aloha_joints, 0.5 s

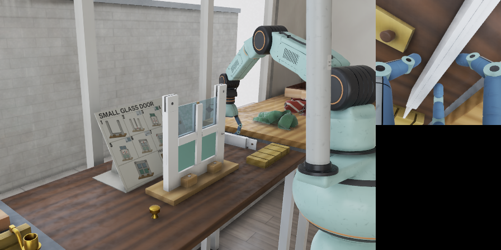R joints 13 59 63 2 51 59, 610 -147 46, 0 0 -100, 28 -96 0, 62, tips 0 -39 147, 34 20 147, -34 20 147. Torso joints 286. Base. Camera -501 882 525, 78 -56 -28, -58 -81 1
[0.227, 1.038, 1.097, 0.035, 0.884, 1.038, 0.44, 0.000, -0.039, 0.147, 0.034, 0.020, 0.147, -0.034, 0.020, 0.147, 0.286, 0.000, 0.000, 0.000]

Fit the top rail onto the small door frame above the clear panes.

[0.227, 1.052, 1.094, 0.035, 0.872, 1.038, 0.31, 0.000, -0.023, 0.148, 0.023, 0.014, 0.147, -0.023, 0.014, 0.148, 0.286, 0.000, 0.000, 0.000]
